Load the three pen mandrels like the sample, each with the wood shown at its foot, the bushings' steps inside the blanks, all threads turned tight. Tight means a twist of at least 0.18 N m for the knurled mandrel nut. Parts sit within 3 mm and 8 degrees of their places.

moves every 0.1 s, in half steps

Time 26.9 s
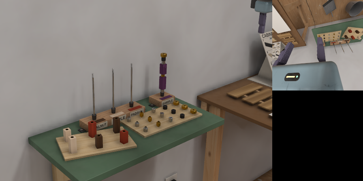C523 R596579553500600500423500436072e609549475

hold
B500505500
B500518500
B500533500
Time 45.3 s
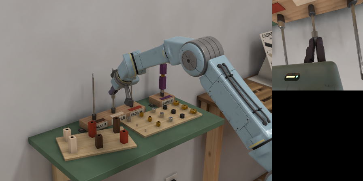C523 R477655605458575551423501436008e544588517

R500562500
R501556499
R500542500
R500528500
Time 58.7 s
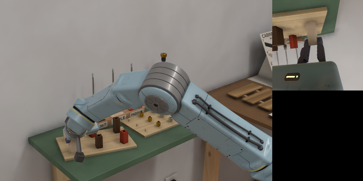C523 R445668540466575557414500448020e515590463

R500498500
R500486500
R501470501
R505446506
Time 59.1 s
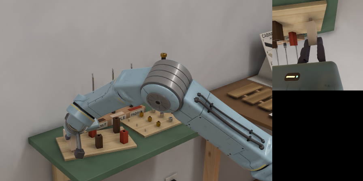C523 R445663540466575557414501448020e516588463

R510426518
R524424538500496500500
R538434557500494500500
R547440570500494500500
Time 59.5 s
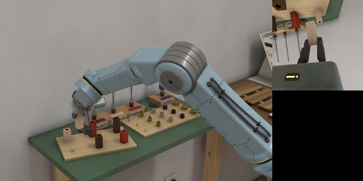C523 R452648550465575556416501446020e525580469

R547444570
R547446573500496500500
R547444573500494500500
R549442575500494500500
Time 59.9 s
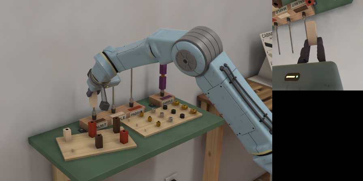C523 R463635566463575555418501443020e535573481

R549446572500494500500
R547444573500494500500
R547444573499494501500
R549444572499494501500
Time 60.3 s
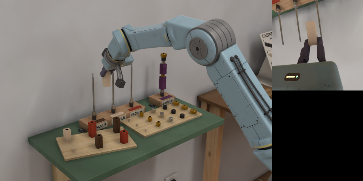C523 R473623582460575552421500439020e545571493

R547446573500494500500
R530454578
R513466583500496500500
R494484570
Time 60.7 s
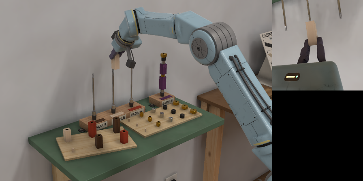C523 R479614599459575551423501436020e549575506

R482498549
R483502523
R494502508
hold
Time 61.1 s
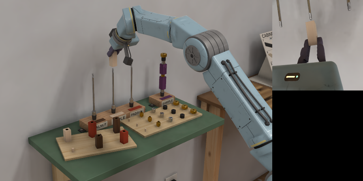C523 R477614604458575551423501436020e546582512

hold
R497506500
R499508499501500501500
R499512499
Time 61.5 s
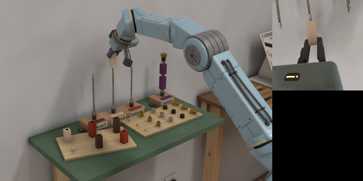C523 R476615604458575551423500436020e546582512

R500512500
R500514500
R500518500
R500526500
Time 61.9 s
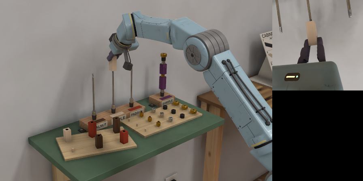C523 R476619604458575552423500436020e546582512

R500538500
R500552500
R500562500
R500572500
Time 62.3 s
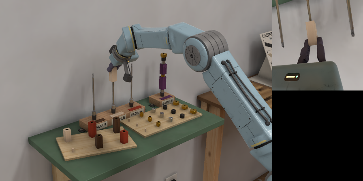C523 R476631604458575551423500436020e546582512

R500578500
R500578500
R500578500
R500562500
